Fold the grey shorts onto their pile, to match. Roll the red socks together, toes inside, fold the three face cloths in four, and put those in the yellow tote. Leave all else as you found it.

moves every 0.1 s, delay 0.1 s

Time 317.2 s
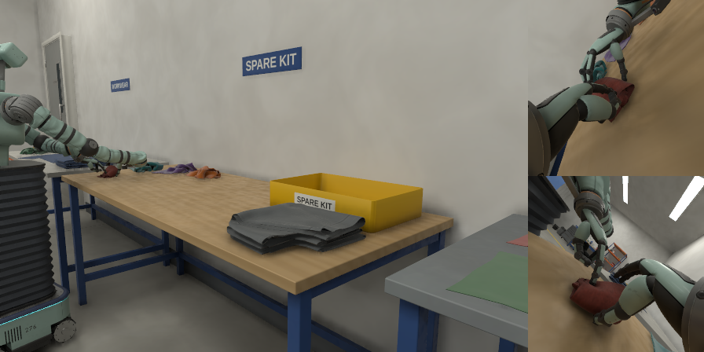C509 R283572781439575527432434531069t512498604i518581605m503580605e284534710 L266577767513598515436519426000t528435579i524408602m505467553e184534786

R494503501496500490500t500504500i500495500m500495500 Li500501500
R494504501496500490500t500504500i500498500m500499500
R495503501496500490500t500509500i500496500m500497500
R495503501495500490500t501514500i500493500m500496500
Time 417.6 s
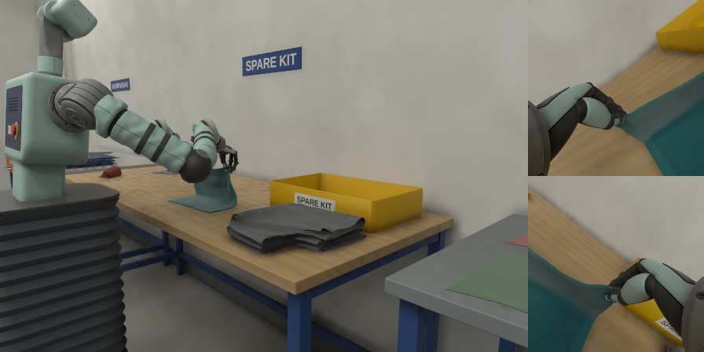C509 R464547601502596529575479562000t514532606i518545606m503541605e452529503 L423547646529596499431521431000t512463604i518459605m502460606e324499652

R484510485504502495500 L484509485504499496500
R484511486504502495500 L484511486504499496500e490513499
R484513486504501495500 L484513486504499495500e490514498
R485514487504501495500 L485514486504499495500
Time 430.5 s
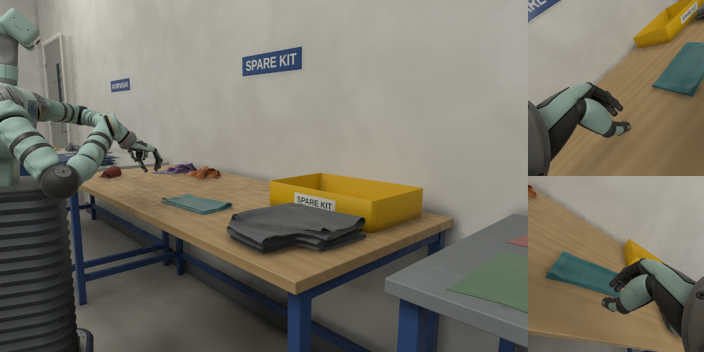C509 R396542582508596526592483535021t512522604i517556605m504556605e364539496 L363542658524596488411517457022t513478605i518444605m503444605e281496705

B478569455
B478568455
B478568456
B478567457
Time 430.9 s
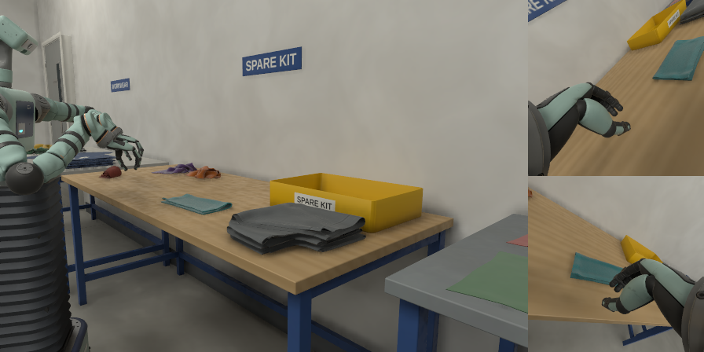C509 R376542590512596524596483522021t512522604i517556605m504556605e333539509 L354542670522596485406517470022t513478605i518444605m503444605e279496728

B478565458
B479562459
B480560461
B481557463
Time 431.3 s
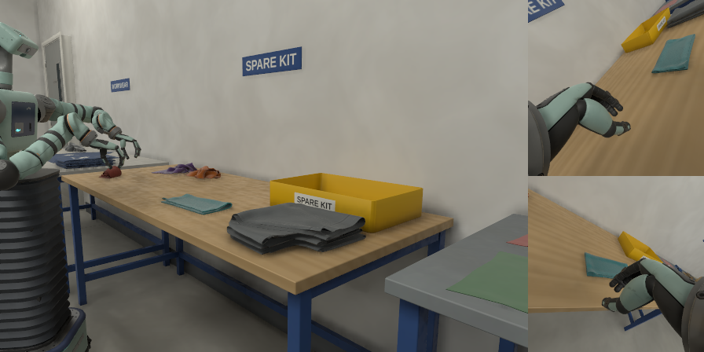C509 R358542600515596522598483510021t512522604i517556605m504556605e305539526 L347542682520596482403517482022t513478605i518444605m503444605e280496749

B482553466
B483548468
B485544471
B487540474
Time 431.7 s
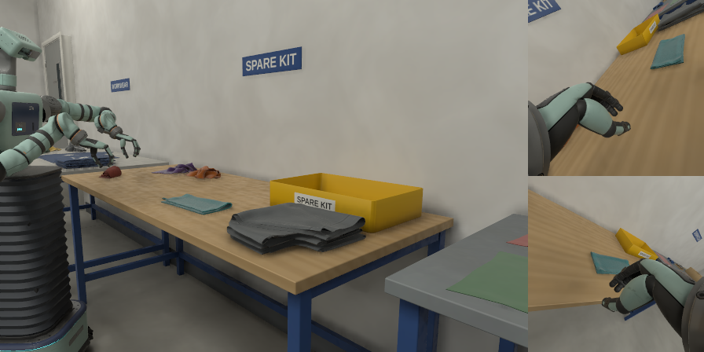C509 R345542610517596521598483500021t512522604i517556605m504556605e284539542 L342542693518596480402517492022t513478605i518444605m503444605e283496767

B488535477
B489530480
B491524484
B493519488
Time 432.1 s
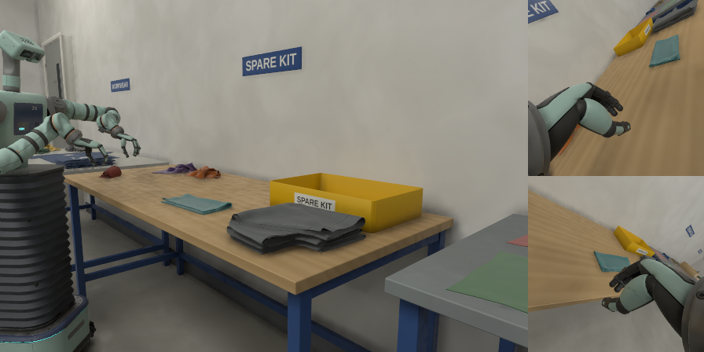C509 R338542617518596519598483493021t512522604i517556605m504556605e271539554 L340542700517596479401517499022t513478605i518444605m503444605e286496778

B496513492
B498507496
hold
hold
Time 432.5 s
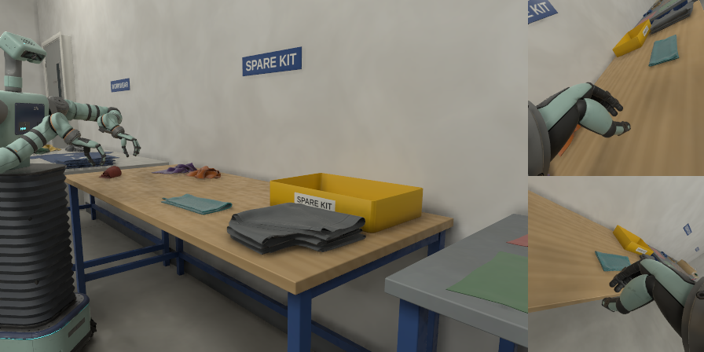C509 R335542620519596519598483491021t512522604i517556605m504556605e266539559 L339542702516596479401517501022t513478605i518444605m503444605e287496783

hold
hold
hold
hold
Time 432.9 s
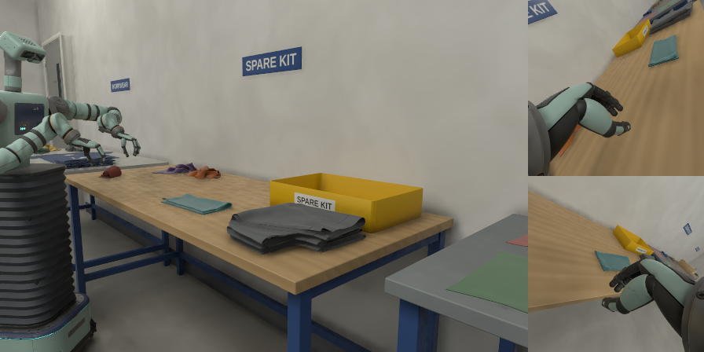C509 R335542619519596519598483491021t512522604i517556605m504556605e266539559 L339542702516596479401517501022t513478605i518444605m503444605e287496783

hold
hold
L498498507501499500500t500502500i500498500m500498501
L497498517501498499500t500505500i500494500m500494501
L497499527501497499500m500495500
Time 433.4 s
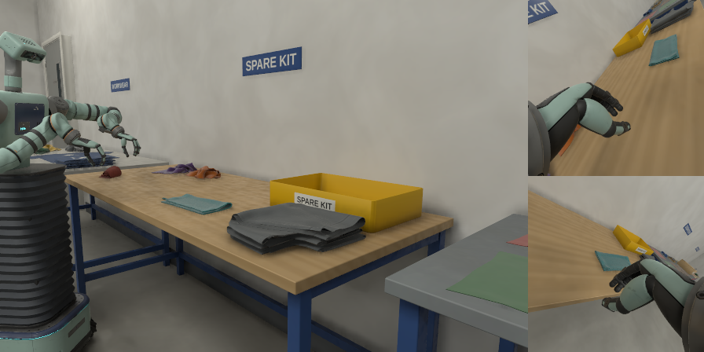C509 R336542619519596519598483491021t512522604i517556605m504556605e266539559 L339542703516596479401517501022t513478605i518444605m503444605e286496784

L497499535502496499500
L498498537502495499500
L499498537502495498500
L500499537503495498500
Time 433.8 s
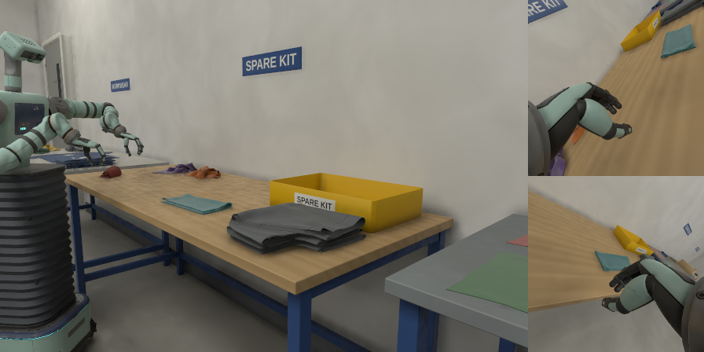C509 R335542619519596519598483491021t512522604i517556605m504556605e266539559 L339542715519597482402518496031t513483605i518438605m503439605e276489790

L500499536503495499500
L501498536502496499500
L501498536502496499500
L502498536503495499500
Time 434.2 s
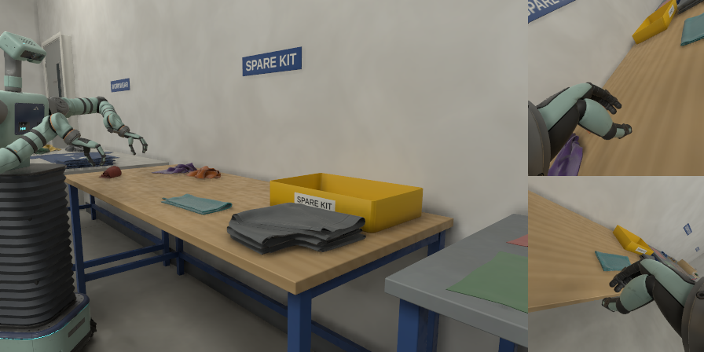C509 R335542619519596519598483491021t512522604i517556605m504556605e266539559 L339542733522597487403521489032t513483605i518438605m503439605e265481795

L503498536503495499500
L504499535502495498500
L504499535502495498500
L505499535503495499500
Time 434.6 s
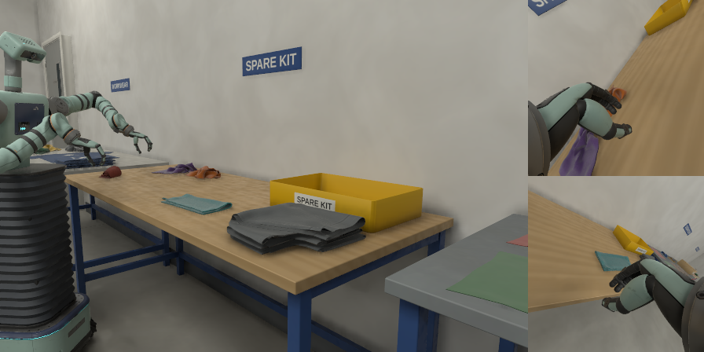C509 R335542619519596519598483491021t512522604i517556605m504556605e266539559 L341542750525597492404523483032t513483605i518438605m503439605e258474795

L506500534504495499500
L507502534504495499500
L508503534504494498500
L508504534504494498500
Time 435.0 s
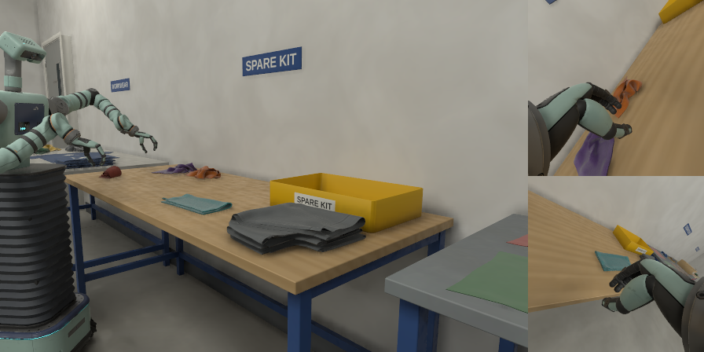C509 R335542619519596519598483491021t512522604i517556605m504556605e266539559 L343542763526596497406525478032t513483605i518438605m503439605e255470795

L509506534504495499500
L510507533504495499500
L510506532504494498500
L508505526503495498500
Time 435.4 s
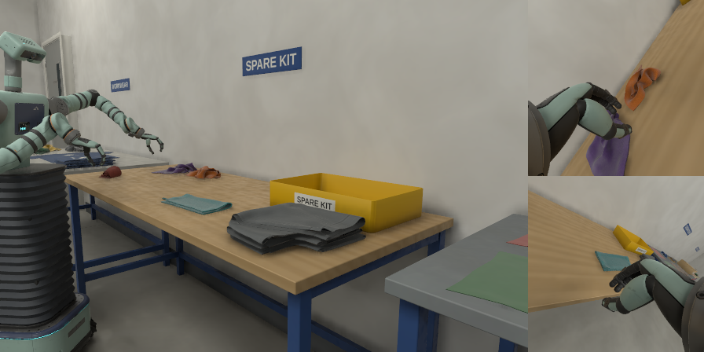C509 R335542619519596519598483491021t512522604i517556605m504556605e266539559 L348546781528596506409528471032t513483605i518438605m503439605e255472796

L506503518503497499500
L503500509
hold
hold
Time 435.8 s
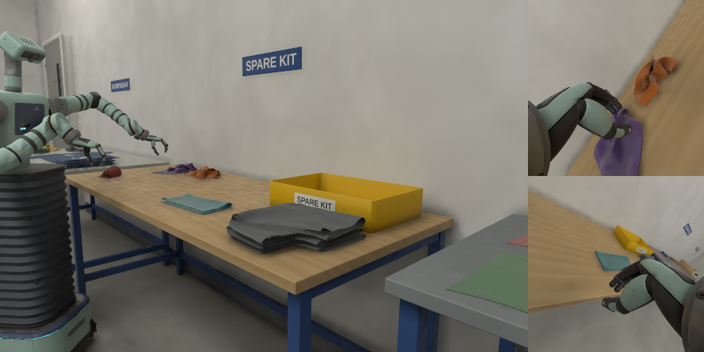C509 R335542619519596519598483491021t512522604i517556605m504556605e266539559 L352548790529595511410531468032t513483605i518438605m503439605e257475796

hold
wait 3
L499498498
hold
L499498499
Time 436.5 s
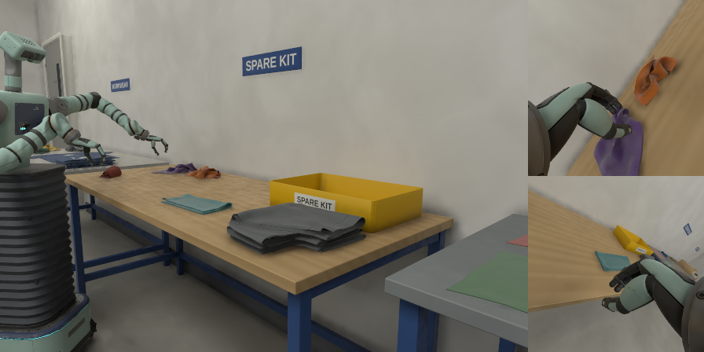C509 R335542619519596519598483491021t512522604i517556605m504556605e266539559 L352548790529595511410531468032t513483605i518438605m503439605e257475796

hold
hold
L503503500500501498500
L509509500501502495500e508511500
L515516501502504492500e512521500
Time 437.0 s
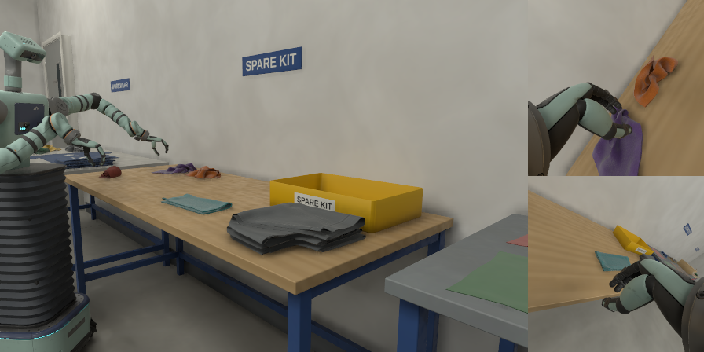C509 R335542619519596519598483491021t512522604i517556605m504556605e266539559 L353550790531594510411533469032t513483605i518438605m503439605e257476796

L519520501503505490500
L519523501503505490500
L519522502503505490500
L515518501503504491500
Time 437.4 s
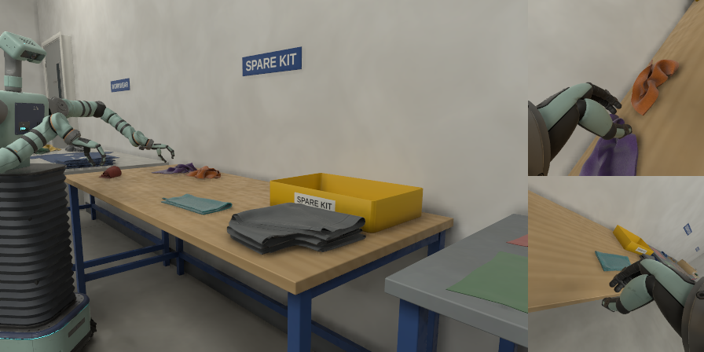C509 R335542619519596519598483491021t512522604i517556605m504556605e266539559 L362559791544589511414546477032t513483605i518438605m503439605e262488796

L510512501502503493500
L505505500
hold
L499498499
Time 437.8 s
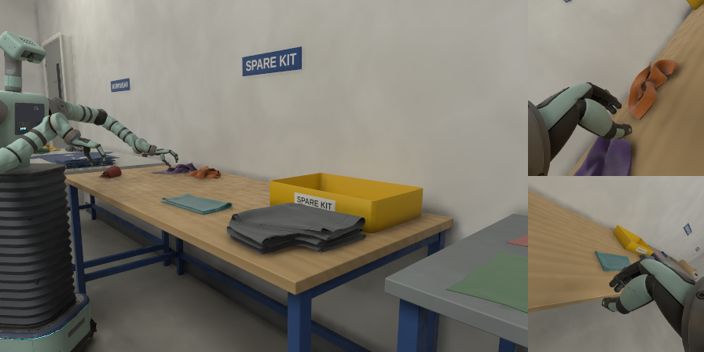C509 R335542619519596519598483491021t512522604i517556605m504556605e266539559 L366564791551585511417552481032t513483605i518438605m503439605e264499795

hold
hold
Le498506500
Le495511500
Le493514500
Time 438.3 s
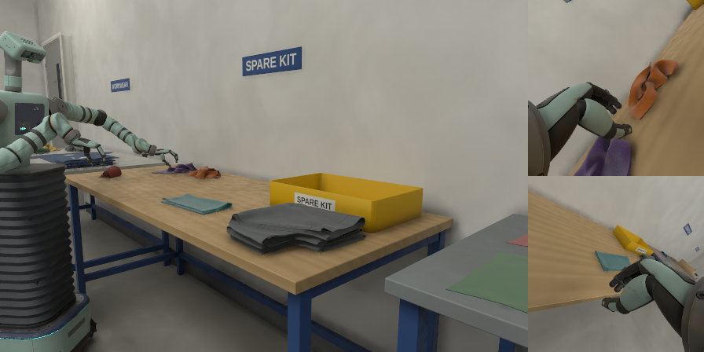C509 R335542619519596519598483491021t512522604i517556605m504556605e266539559 L367564791551585511417553481032t513483605i518438605m503439605e263500795

L500499500500500499500t500503500i500498500m500497500e494517499
L506501502501502497500t500505500i500496500m500495500e498522496
L512504505501505495500m500496500
L518506508501507493500
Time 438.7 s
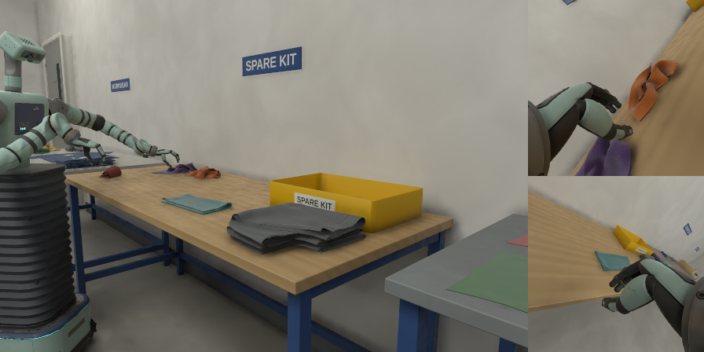C509 R335542619519596519598483491021t512522604i517556605m504556605e266539559 L369565792554584511418555483038t513486605i518436605m503435605e261507794

L522507507501509491500
L522506506502509491500
L515511509501507493500
L510514508501504496500
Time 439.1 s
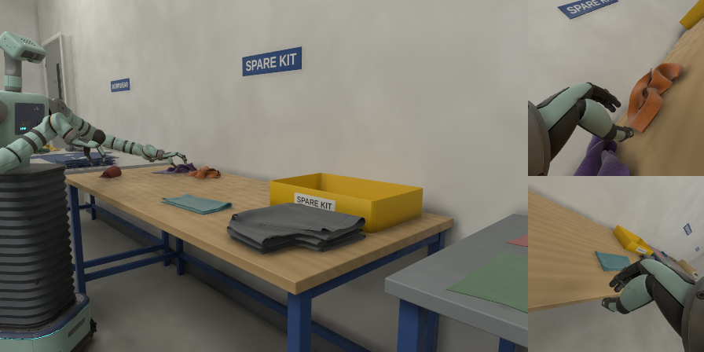C509 R335542619519596519598483491021t512522604i517556605m504556605e266539559 L379568796564577504424564495041t513488605i518434605m503434605e263527785

L509514503500502497500
L512508500
L510506500
L507504500501500500500
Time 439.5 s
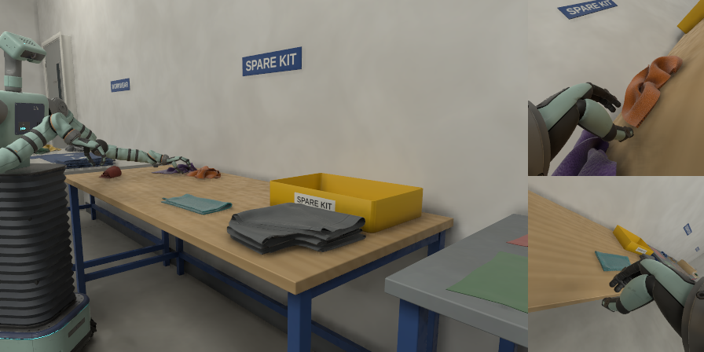C509 R335542619519596519598483491021t512522604i517556605m504556605e266539559 L384574798567574502426567497041t513488605i518434605m503434605e271540770

L504502499
L501500499
hold
Lt500502500
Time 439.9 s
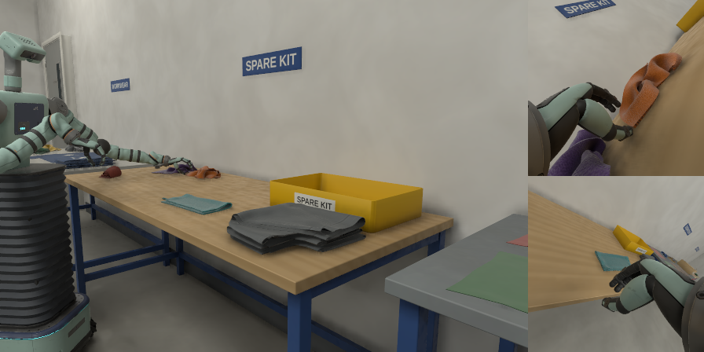C509 R335542619519596519598483491021t512522604i517556605m504556605e266539559 L385575798567574502426567498039t513486605i518434605m503434605e275539768

hold
Lt500503500
L501499501500498499500
L502499502500497499500t500504500
L504499502500496500500
L505500503500494500500t499505500
